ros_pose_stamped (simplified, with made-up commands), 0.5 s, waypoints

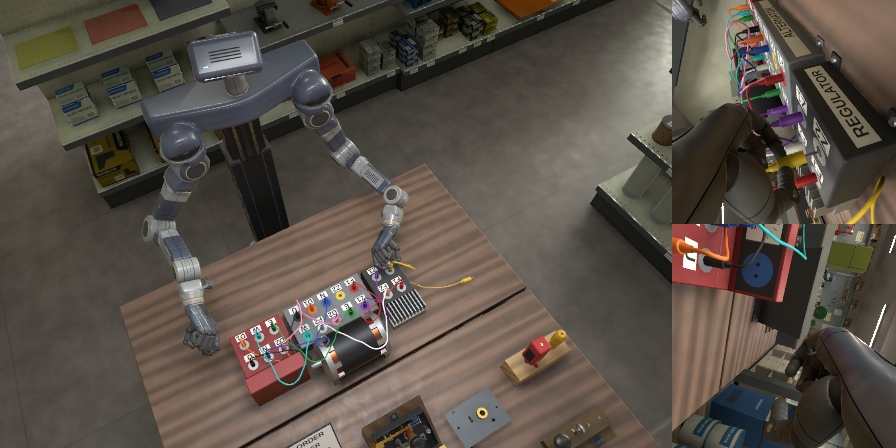R 548 -417 201, 49 -69 -53, 82 58 0, 14, tips 17 26 106, 17 68 108, 6 43 74, -10 40 66, -21 39 59. L 538 236 89, 87 0 -50, -1 100 -1, 2, tips 18 -34 106, 19 -57 107, 7 -45 63, -10 -43 56, -22 -42 51. Base. Camera 1184 -221 1587, -50 21 -84, 46 88 -5
right_pose: {position: {x: 0.5478, y: -0.4166, z: 0.2012}, orientation: {x: 0.401, y: 0.777, z: -0.224, w: 0.430}}
right_gripper: {position: 0.0142}
right_thumb: {thumb_x: 0.0172, thumb_y: 0.0263, thumb_z: 0.1063}
right_index: {index_x: 0.0172, index_y: 0.0678, index_z: 0.1075}
right_middle: {middle_x: 0.0058, middle_y: 0.0431, middle_z: 0.0744}
right_ring: {ring_x: -0.0100, ring_y: 0.0402, ring_z: 0.0656}
right_little: {little_x: -0.0212, little_y: 0.0386, little_z: 0.0593}
left_pose: {position: {x: 0.5385, y: 0.2356, z: 0.0891}, orientation: {x: -0.006, y: 0.865, z: -0.005, w: 0.501}}
left_gripper: {position: 0.0015}
left_thumb: {thumb_x: 0.0179, thumb_y: -0.0345, thumb_z: 0.1057}
left_index: {index_x: 0.0187, index_y: -0.0570, index_z: 0.1071}
left_middle: {middle_x: 0.0065, middle_y: -0.0450, middle_z: 0.0628}
left_ring: {ring_x: -0.0102, ring_y: -0.0431, ring_z: 0.0562}
left_little: {little_x: -0.0218, little_y: -0.0417, little_z: 0.0509}
base: {forward: 0.0000, left: 0.0000, turn_left: 0.000}

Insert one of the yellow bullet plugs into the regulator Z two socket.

right_pose: {position: {x: 0.5478, y: -0.4169, z: 0.2011}, orientation: {x: 0.401, y: 0.777, z: -0.224, w: 0.430}}
right_gripper: {position: 0.0146}
right_thumb: {thumb_x: 0.0171, thumb_y: 0.0264, thumb_z: 0.1063}
right_index: {index_x: 0.0176, index_y: 0.0679, index_z: 0.1075}
right_middle: {middle_x: 0.0058, middle_y: 0.0432, middle_z: 0.0747}
right_ring: {ring_x: -0.0101, ring_y: 0.0404, ring_z: 0.0652}
right_little: {little_x: -0.0209, little_y: 0.0386, little_z: 0.0593}
left_pose: {position: {x: 0.5373, y: 0.2365, z: 0.0757}, orientation: {x: -0.007, y: 0.865, z: -0.005, w: 0.501}}
left_gripper: {position: 0.0000}
left_thumb: {thumb_x: 0.0197, thumb_y: -0.0470, thumb_z: 0.1000}
left_index: {index_x: 0.0211, index_y: -0.0444, index_z: 0.1011}
left_middle: {middle_x: 0.0065, middle_y: -0.0443, middle_z: 0.0636}
left_ring: {ring_x: -0.0104, ring_y: -0.0434, ring_z: 0.0560}
left_little: {little_x: -0.0212, little_y: -0.0411, little_z: 0.0510}
